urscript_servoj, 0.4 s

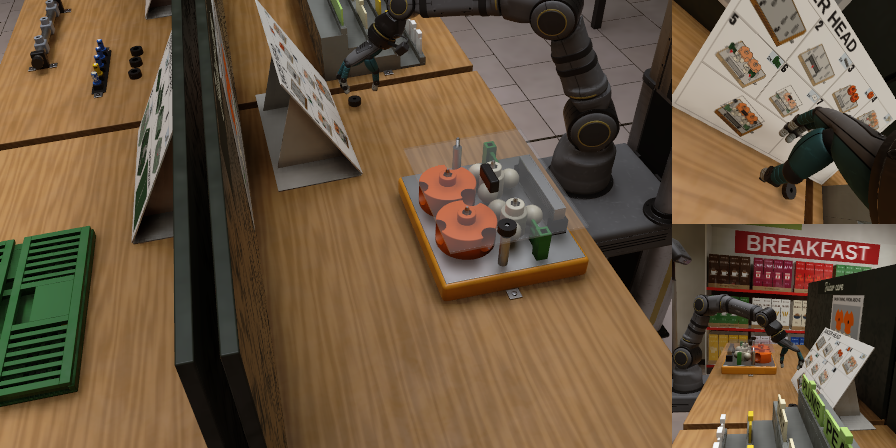R joints 19 16 -17 86 24 47 -32, 510 -233 126, -1 1 -100, 97 -22 -1, 50, tips 12 8 105, 18 71 106, 4 71 105. Torso joints 394. Base. Camera 757 1114 949, -9 -74 -67, -98 19 -8
servoj([0.3233, 0.2717, -0.3046, 1.4937, 0.4132, 0.8228, -0.5597])
rq_move(96)
set_thumb([0.012, 0.008, 0.105])
set_index([0.018, 0.071, 0.106])
set_middle([0.004, 0.071, 0.105])
set_torso([0.394])
set_base([0.000, 0.000, 0.0000])

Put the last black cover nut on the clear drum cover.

servoj([0.6690, 0.6596, -0.2293, 1.0200, 0.6831, 1.0876, -1.0158])
rq_move(97)
set_thumb([0.013, 0.008, 0.105])
set_middle([0.004, 0.071, 0.106])
